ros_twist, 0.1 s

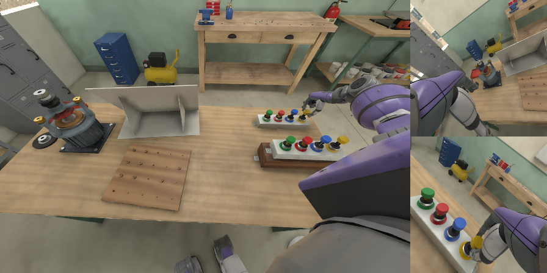R 401 -698 99, 0 0 -100, 98 -19 0, 16, tips 15 25 124, 15 68 126, 7 44 74, -10 41 66. L 339 382 429, 0 0 -100, -100 0 0, 96, tips 15 12 123, 21 -106 124, 4 -106 125, -12 -107 122. Base. Head -24 53. Camera 146 -30 567, 55 -25 -80, -41 -91 0

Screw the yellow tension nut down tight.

right_twist: {linear: {x: 0.004, y: 0.001, z: -0.001}, angular: {x: 0.00, y: 0.01, z: -0.35}}
right_gripper: {position: 0.012}
right_thumb: {thumb_x: 0.000, thumb_y: 0.012, thumb_z: 0.000}
right_index: {index_x: 0.000, index_y: 0.000, index_z: 0.000}
right_middle: {middle_x: 0.000, middle_y: 0.000, middle_z: 0.000}
right_ring: {ring_x: 0.000, ring_y: 0.000, ring_z: 0.000}
left_twist: {linear: {x: 0.000, y: 0.000, z: 0.000}, angular: {x: 0.00, y: 0.00, z: 0.00}}
left_gripper: {position: 0.096}
left_thumb: {thumb_x: 0.000, thumb_y: 0.000, thumb_z: 0.000}
left_index: {index_x: 0.000, index_y: 0.000, index_z: 0.000}
left_middle: {middle_x: 0.000, middle_y: 0.000, middle_z: 0.000}
left_ring: {ring_x: 0.000, ring_y: 0.000, ring_z: 0.000}
cmd_vel: {linear: {x: 0.000, y: 0.000}, angular: {z: 0.00}}
head: {pan: 0.00, tilt: 0.00}
